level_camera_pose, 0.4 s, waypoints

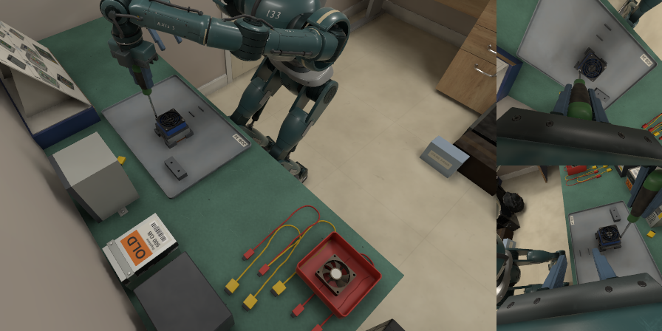R -242 547 845, 46 71 -54, -76 -1 -65, 48. L -295 559 681, -1 100 0, 90 1 -43, 29. Base. Camera 778, -1 82 58, 100 1 0
R439637461546571446424499435048 L426640420499600500590501457029 B500500500

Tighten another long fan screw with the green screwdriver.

L426640420499600500583501444000
